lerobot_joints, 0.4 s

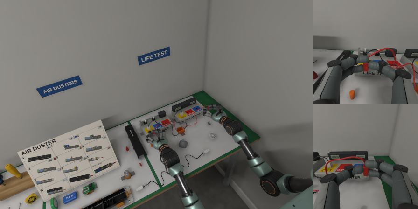R joints 29 -9 90 -8 -34 87, 775 -180 906, 100 1 -10, 1 -100 4, 4, tips 0 -12 129, 12 6 129, -12 11 130. L joints 28 -3 91 -3 -35 90, 774 220 906, 99 0 -10, 0 -100 1, 2, tips 0 13 129, 12 -1 130, -12 -11 130. Torso joints 522. Base. Camera 79 409 1731, 72 -25 -65, -42 -90 -12
{"right_j1.pos": 28.6, "right_j2.pos": -9.1, "right_j3.pos": 89.7, "right_j4.pos": -8.1, "right_j5.pos": -33.8, "right_j6.pos": 87.1, "right_grip.pos": 3, "right_thumb_x.pos": 0.0, "right_thumb_y.pos": -11.8, "right_thumb_z.pos": 128.9, "right_index_x.pos": 11.5, "right_index_y.pos": 6.3, "right_index_z.pos": 128.8, "right_middle_x.pos": -11.5, "right_middle_y.pos": 11.5, "right_middle_z.pos": 130.4, "left_j1.pos": 28.3, "left_j2.pos": -3.0, "left_j3.pos": 90.8, "left_j4.pos": -2.8, "left_j5.pos": -34.8, "left_j6.pos": 90.4, "left_grip.pos": 1, "left_thumb_x.pos": 0.0, "left_thumb_y.pos": 12.7, "left_thumb_z.pos": 129.3, "left_index_x.pos": 11.5, "left_index_y.pos": -1.4, "left_index_z.pos": 130.2, "left_middle_x.pos": -11.5, "left_middle_y.pos": -10.7, "left_middle_z.pos": 130.3, "t1.pos": 522.4, "forward.pos": 0.0, "left.pos": 0.0, "turn_left.pos": 0.0}

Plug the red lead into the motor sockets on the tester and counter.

{"right_j1.pos": 36.5, "right_j2.pos": -12.3, "right_j3.pos": 80.3, "right_j4.pos": -8.5, "right_j5.pos": -33.1, "right_j6.pos": 85.5, "right_grip.pos": 0, "right_thumb_x.pos": 0.0, "right_thumb_y.pos": 0.9, "right_thumb_z.pos": 120.6, "right_index_x.pos": 11.5, "right_index_y.pos": -1.7, "right_index_z.pos": 124.0, "right_middle_x.pos": -11.5, "right_middle_y.pos": 0.2, "right_middle_z.pos": 123.9, "left_j1.pos": 36.2, "left_j2.pos": -8.4, "left_j3.pos": 81.6, "left_j4.pos": 0.0, "left_j5.pos": -33.8, "left_j6.pos": 83.8, "left_grip.pos": 0, "left_thumb_x.pos": 0.0, "left_thumb_y.pos": -0.9, "left_thumb_z.pos": 120.1, "left_index_x.pos": 11.5, "left_index_y.pos": 8.7, "left_index_z.pos": 123.5, "left_middle_x.pos": -11.5, "left_middle_y.pos": 0.4, "left_middle_z.pos": 124.8, "t1.pos": 522.4, "forward.pos": -0.2, "left.pos": 0.2, "turn_left.pos": 0.0}
